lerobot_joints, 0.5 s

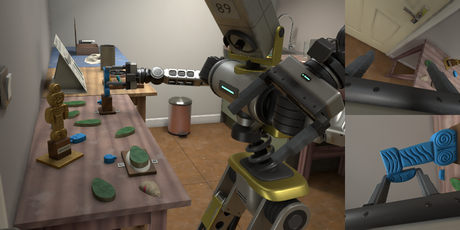R joints 117 131 -116 113 120 -4 42, 370 -586 176, 98 -20 0, 0 1 -100, 54. L joints 93 119 -43 125 -62 82 33, 277 414 315, 72 -14 -68, 14 -93 34, 110. Torso joints 407. Base. Camera 569 848 514, -31 -89 -33, -95 31 4
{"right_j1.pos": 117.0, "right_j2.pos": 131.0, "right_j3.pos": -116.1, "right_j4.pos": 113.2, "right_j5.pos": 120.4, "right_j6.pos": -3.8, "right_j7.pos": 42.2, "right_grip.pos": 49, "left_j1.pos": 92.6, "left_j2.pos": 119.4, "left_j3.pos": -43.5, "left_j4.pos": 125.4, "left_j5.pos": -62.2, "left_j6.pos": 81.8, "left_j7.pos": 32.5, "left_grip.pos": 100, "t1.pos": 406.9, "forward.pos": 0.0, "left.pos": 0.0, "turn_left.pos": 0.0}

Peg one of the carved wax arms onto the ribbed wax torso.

{"right_j1.pos": 115.8, "right_j2.pos": 130.6, "right_j3.pos": -117.1, "right_j4.pos": 112.0, "right_j5.pos": 120.9, "right_j6.pos": -3.8, "right_j7.pos": 43.2, "right_grip.pos": 40, "left_j1.pos": 92.2, "left_j2.pos": 118.8, "left_j3.pos": -42.6, "left_j4.pos": 125.5, "left_j5.pos": -62.4, "left_j6.pos": 82.1, "left_j7.pos": 33.3, "left_grip.pos": 100, "t1.pos": 406.2, "forward.pos": 0.0, "left.pos": 0.0, "turn_left.pos": 0.0}
